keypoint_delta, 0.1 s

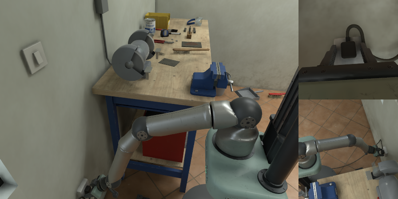R -335 1039 605, -70 70 17, -24 0 -97, 57. Base. Camera 1460, 0 57 82, 100 0 0

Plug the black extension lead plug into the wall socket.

R513491496507502519497502481
